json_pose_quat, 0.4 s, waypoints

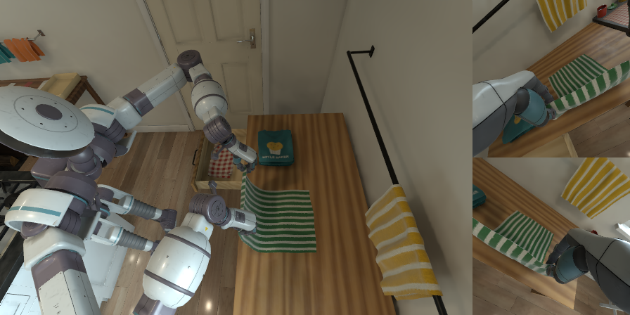R 650 -124 1025, -18 0 -98, 98 0 -18, 0, tips 22 54 151, 30 70 155, 6 65 153. L 644 145 1025, -16 1 -99, -99 1 16, 0, tips 22 -54 151, 30 -72 154, 6 -68 153. Base. Camera 758 -407 1886, -14 57 -81, 99 8 -12
{"right": {"position": [0.650, -0.124, 1.025], "rotation": [0.066, -0.703, -0.705, 0.065], "gripper": 0.000, "thumb": [0.022, 0.054, 0.151], "index": [0.030, 0.070, 0.155], "middle": [0.006, 0.065, 0.153]}, "left": {"position": [0.644, 0.145, 1.025], "rotation": [0.056, 0.703, -0.707, -0.060], "gripper": 0.000, "thumb": [0.022, -0.054, 0.151], "index": [0.030, -0.072, 0.154], "middle": [0.006, -0.068, 0.153]}, "base": [0.000, 0.000, 0.000]}

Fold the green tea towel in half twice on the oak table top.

{"right": {"position": [0.655, -0.124, 1.023], "rotation": [0.061, -0.704, -0.705, 0.062], "thumb": [0.023, 0.067, 0.147], "index": [0.029, 0.056, 0.150], "middle": [0.006, 0.063, 0.152]}, "left": {"position": [0.650, 0.146, 1.024], "rotation": [0.050, 0.704, -0.707, -0.055], "thumb": [0.023, -0.064, 0.147], "index": [0.029, -0.062, 0.150], "middle": [0.006, -0.065, 0.152]}, "base": [-0.001, -0.001, 0.000]}
